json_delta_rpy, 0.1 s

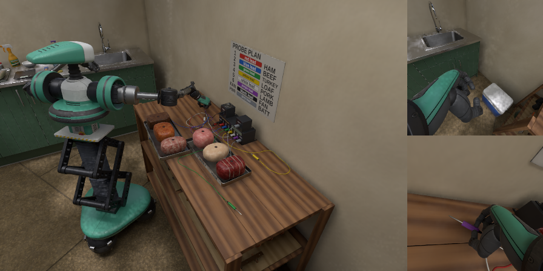R 523 -624 24, 27 7 -96, 26 -97 0, 0, tips 18 35 106, 19 56 108, 6 45 63, -10 43 56, -22 42 51. L 538 209 244, 17 -57 -81, -94 -33 3, 11, tips 18 -29 106, 17 -66 108, 6 -44 74, -10 -40 66, -22 -40 59. Base. Camera -1062 -958 905, 80 17 -57, 21 -98 0

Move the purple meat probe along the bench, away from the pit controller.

{"right": {"position": {"x": -0.5, "y": -0.6, "z": -6.7}}}
